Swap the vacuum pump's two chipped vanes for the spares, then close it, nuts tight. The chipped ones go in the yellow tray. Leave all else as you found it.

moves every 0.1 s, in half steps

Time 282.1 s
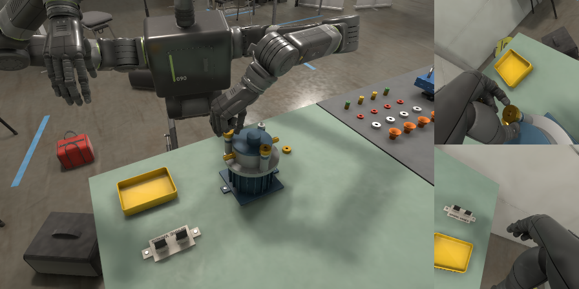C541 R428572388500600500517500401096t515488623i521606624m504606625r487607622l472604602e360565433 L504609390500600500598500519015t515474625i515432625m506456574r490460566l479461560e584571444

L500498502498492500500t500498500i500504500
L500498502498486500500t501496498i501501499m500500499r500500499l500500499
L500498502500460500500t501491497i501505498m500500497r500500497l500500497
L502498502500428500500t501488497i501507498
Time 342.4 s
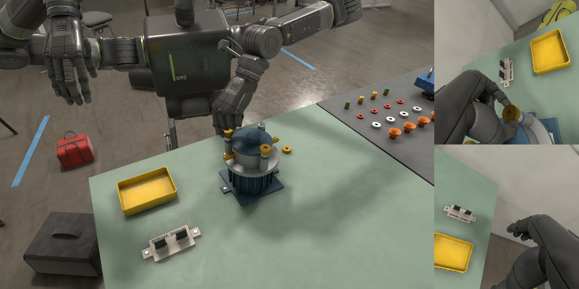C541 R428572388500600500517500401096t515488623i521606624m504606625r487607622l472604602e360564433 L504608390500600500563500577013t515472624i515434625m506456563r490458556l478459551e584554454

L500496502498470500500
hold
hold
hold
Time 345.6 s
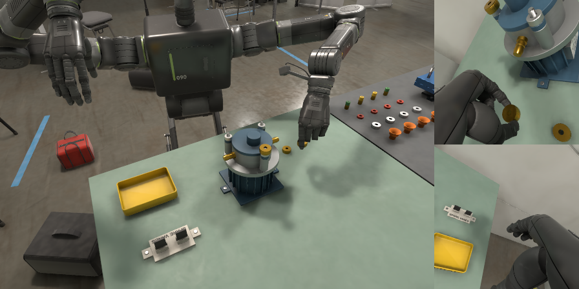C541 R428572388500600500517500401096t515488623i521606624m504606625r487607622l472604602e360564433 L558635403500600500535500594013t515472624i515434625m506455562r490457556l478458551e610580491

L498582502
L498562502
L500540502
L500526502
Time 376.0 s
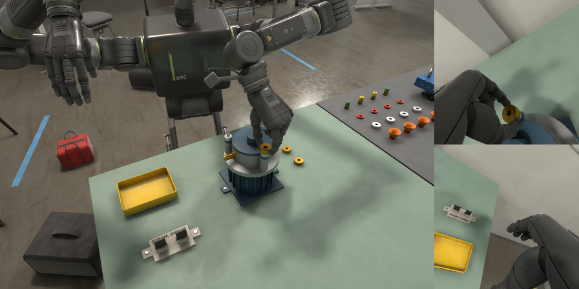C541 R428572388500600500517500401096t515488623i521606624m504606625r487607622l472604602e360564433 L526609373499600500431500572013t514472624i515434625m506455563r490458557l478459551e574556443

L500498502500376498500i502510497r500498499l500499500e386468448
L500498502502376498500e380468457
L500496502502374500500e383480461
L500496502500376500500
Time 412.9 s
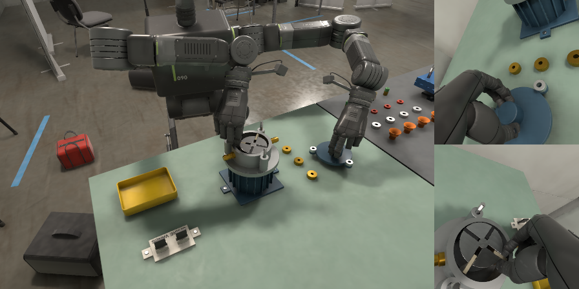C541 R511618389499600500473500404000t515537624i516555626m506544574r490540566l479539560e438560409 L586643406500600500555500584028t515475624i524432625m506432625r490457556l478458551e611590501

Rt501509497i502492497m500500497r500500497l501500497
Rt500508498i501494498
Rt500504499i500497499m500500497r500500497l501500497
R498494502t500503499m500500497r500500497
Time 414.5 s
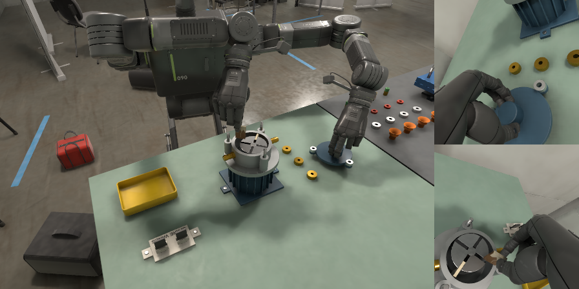C541 R511604389500600500473500404000t515538624i516554625m506544569r490541561l479540555e438555412 L586643406500600500555500584028t515475624i524432625m506432625r490457556l478458551e611590501

R494468502500494500500
R484442499500486498500
R452438494500480498500
R420462489500478500500
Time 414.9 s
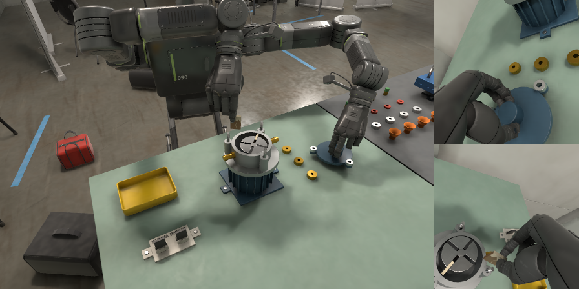C541 R505596388500600500483500402000t515538624i516554625m506544569r490541561l479540555e432551412 L586643406500600500555500584028t515475624i524432625m506432625r490457556l478458551e611590501

R397482484500478500500
R391492482500478500500
R389496482500478500500
R391496484500480500500
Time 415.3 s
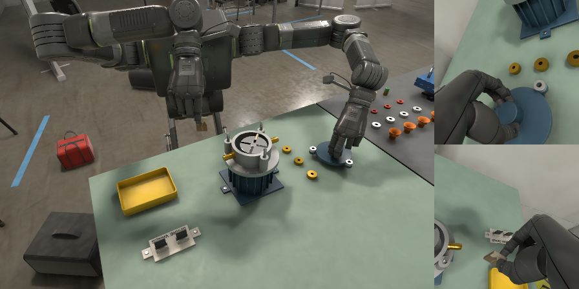C541 R484594384500600500498500400000t515538624i516554625m506544569r490541561l479540555e408553411 L586643406500600500555500584028t515475624i524432625m506432625r490457556l478458551e611590501

R391498484500480500500
R391500484502480500500
R391502482502478500500
R393508482500478500500e392538538
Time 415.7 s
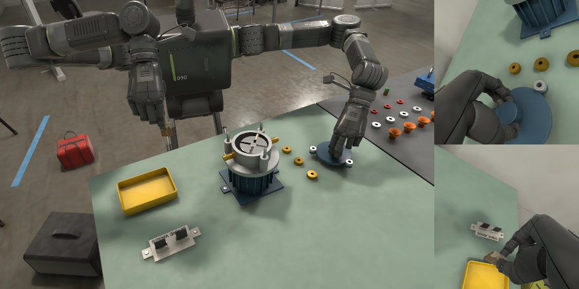C541 R463595381500600500512500401000t515538624i516554625m506544569r490541561l479540555e385560415 L586643406500600500555500584028t515475624i524432625m506432625r490457556l478458551e611590501

R409532484500482500500
R428560489500488502500m500500499r499501499
R458590494t500504499
R482602497500498500500
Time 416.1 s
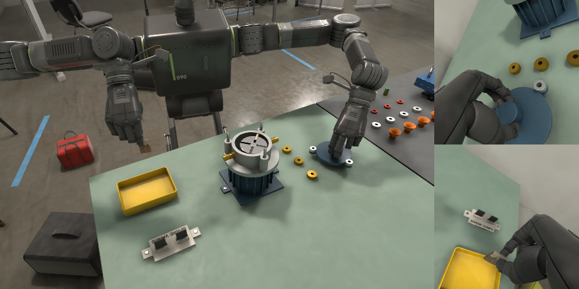C541 R451608379499600500519500402000t515538624i516554625m506544568r490541560l479540555e370569421 L586643406500600500555500584028t515475624i524432625m506432625r490457556l478458551e611589501

R496606502
R498604502
R498596504
R498580502e498532494
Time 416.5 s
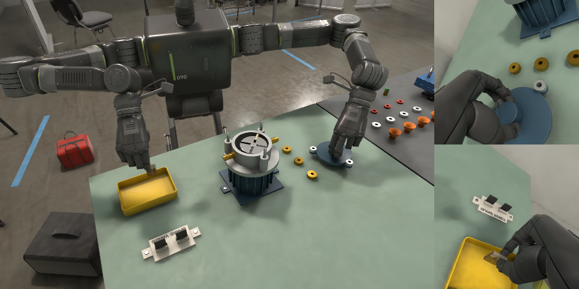C541 R451628379500600500519500402000t515538624i516555625m506544568r490541560l479540555e368579420 L586643406500600500555500584028t515475624i524432625m506432625r490457556l478458551e611589501

R498548502e496516498
hold
hold
hold
hold
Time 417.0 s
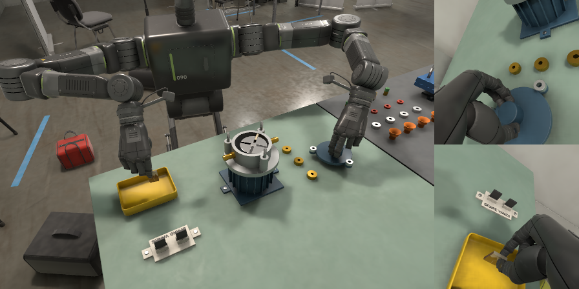C541 R451633379500600500519500402000t515538624i516555625m506544568r490541560l479540555e368581419 L586643406500600500555500584028t515475624i524432625m506432625r490457556l478458551e611589501

R498526500
R498550500 Lt503476493m499509497
R498556502
R498538502
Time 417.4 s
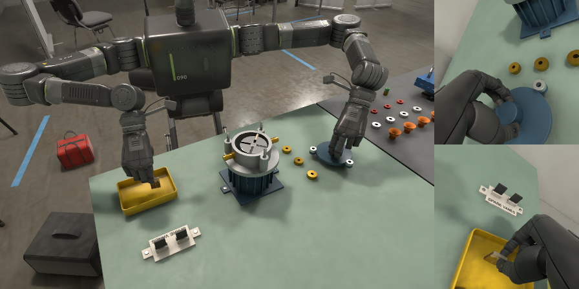C541 R451639379500600500519500402000t515538624i516555625m506544568r490541560l479540555e368585418 L586643406500600500555500584028t515475624i524432625m506432625r490457556l478458551e611590501

R498522502
hold
hold
hold
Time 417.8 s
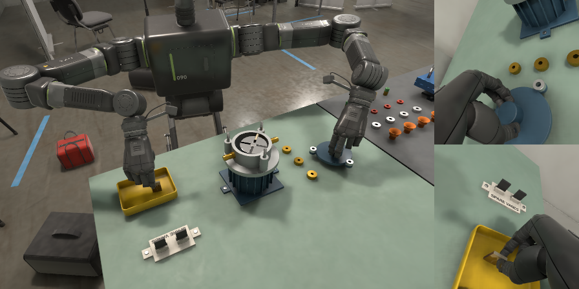C541 R451643379500600500519500402000t515538624i516555625m506544568r490541560l479540555e368586418 L586643406500600500555500584028t516475624i524432625m505432625r490457556l478458551e611589501

Rt500502500i500499500
Rt501500500i500499500
Rt500499500i500501500
Rt500498500i500502500
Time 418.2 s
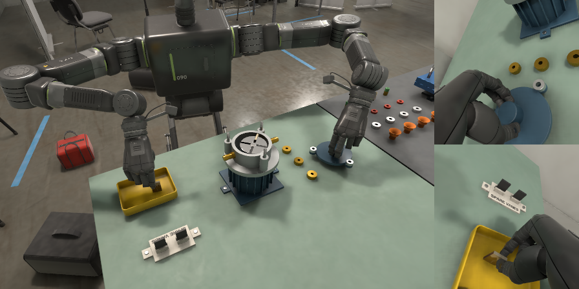C541 R451643378500600500519500402000t515537624i516555626m506544568r490541560l479540555e368586418 L586643406500600500555500584028t516475624i524432625m505432625r490457556l478458551e611589501

Rt500498500i500503500
Rt500497500i500503500
Rt500495500i499506500m500500502r500500502l500500502
hold
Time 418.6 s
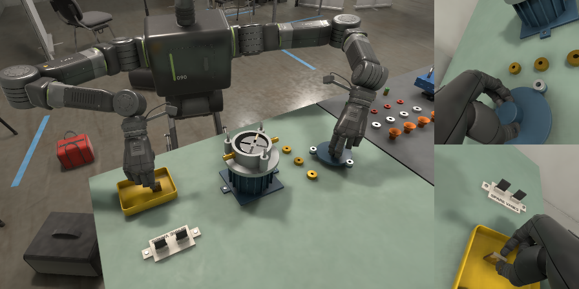C541 R451643378500600500519500402003t515534624i516559625m506544568r490541561l479540555e368586418 L586643406500600500555500584028t516475624i524432625m505432625r490457556l478458551e611589501

Rt500497500i499504500m500500502r500500502
Rm500500502r500500502l500500502
Rm500500502r500500502
Rm500500502r500500502l500500502
R498496502m500500502 Lt501477493i498514495m501509497
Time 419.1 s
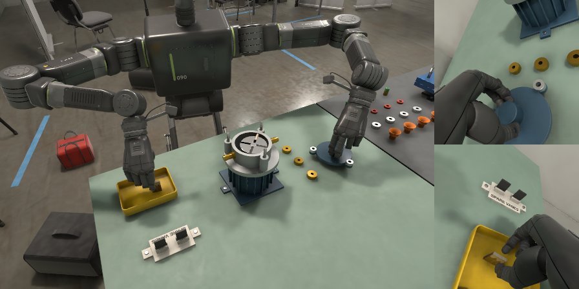C541 R451643378500600500519500402008t515531624i515563625m506544572r490541565l478540558e368586418 L586643406500600500555500584028t516475624i524432625m505432625r490457556l478458551e611589501

Rm500500502r500499501
Rm500500502r500499501l501499501
R498496502
R498492502
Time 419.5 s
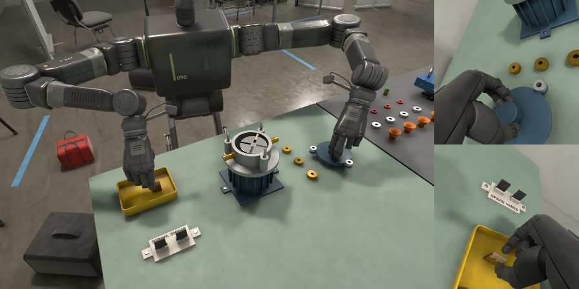C541 R451643379500600500519500402008t515531624i515563625m506544574r490540566l479539560e368586418 L586643406500600500555500584028t515475624i524432625m506432625r490457556l478458551e611589501

R498488502
R498484502
R498478502
R498464498500496500500
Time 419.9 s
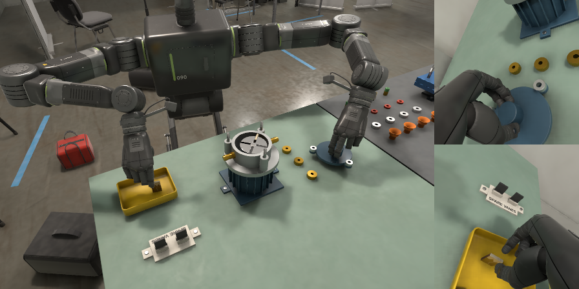C541 R451639379500600500519500402008t515531624i515563625m506544574r490540566l479539560e368585418 L586643406500600500555500584028t515475624i524432625m506432625r490457556l478458551e611589501

R502446492500492500500
R515446471500490500500
R532464441500488500500e535480477
R545486418500486500500e549492466
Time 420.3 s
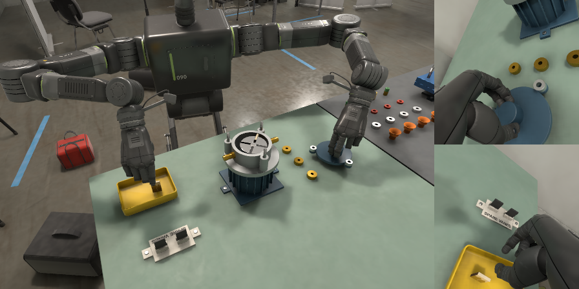C541 R455631370500600500527501404008t515531624i515563625m506544574r490540566l479539560e371581417 L586643406500600500555500584028t515475624i524432625m506432625r490457556l478458551e611589501

R550496408498486500500e560494462
R550500410498486500500e562504462
R548498410498486498500e565506465
R550498410500486498500 Lt503476493
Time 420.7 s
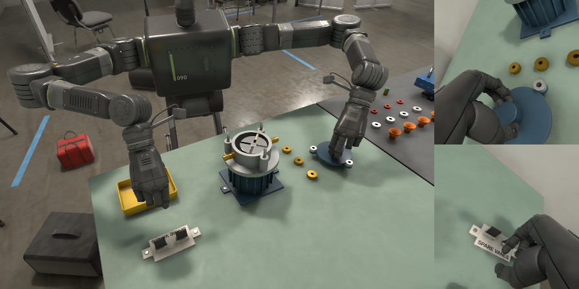C541 R465631352500600501536501407008t515531624i515563625m506544574r490540566l479539560e383581409 L586643406500600500555500584028t515475624i524432625m506432625r490457556l478458551e611590501

R548500410498486498500
R541514426498490500500
R524534455498494500500
R509538480
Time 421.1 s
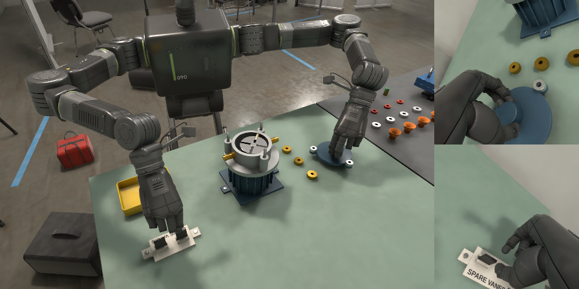C541 R473635339499600501542501409008t515531624i515563625m506544574r490540566l479539560e395584404 L586643406500600500555500584028t515475624i524432625m506432625r490457556l478458551e611589501

R500524496
hold
hold
hold
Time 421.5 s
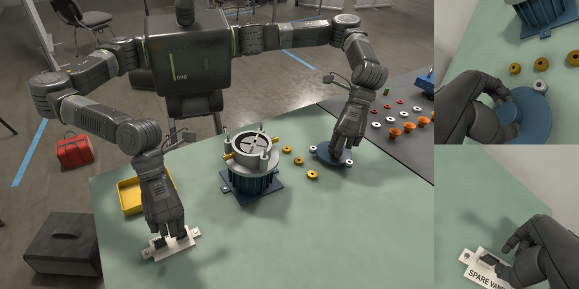C541 R473637339500600500542500409008t515531624i515563625m506544574r490540566l479539560e395585404 L586643406500600500555500584028t515475624i524432625m506432625r490457556l478458551e611589502

R498514500
R498526500t501505499i501495499m500500499l500500499
R496530500t500502500i500498500m499500500l501500500
R498520502t500504499i500497499l500500499
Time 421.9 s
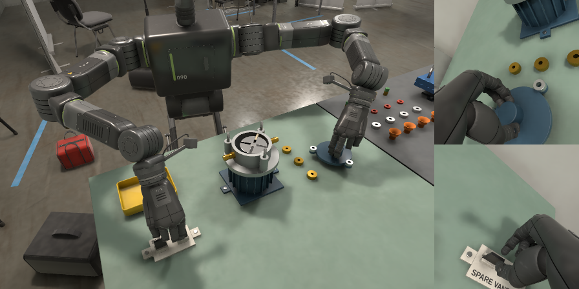C541 R473642339500600500542500409004t515533624i516560625m506544574r490540566l479539559e395587404 L586643406500600500555500584028t515475624i524432625m506432625r490457556l478458551e611589502

Rt500499500i500501500m500500501l500500501
hold
Rt500498501
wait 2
Rt500505500i500497501
Rt500506500
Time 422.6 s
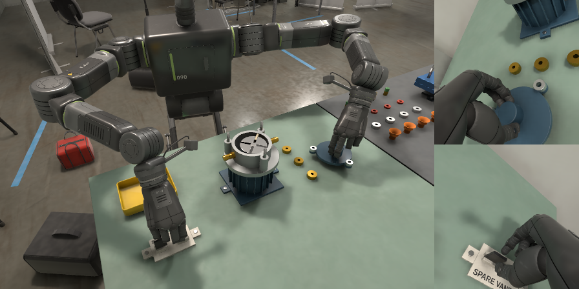C541 R473643339500600500542500409004t515533625i516560625m506544575r490540566l478539560e395588404 L586643406500600500555500584028t515475624i524432625m506432625r490457556l478458551e611589502

Rt500506500i500495500
Rt500505500i501493500
Rt500505500i501494500
Rt500502499i500497499
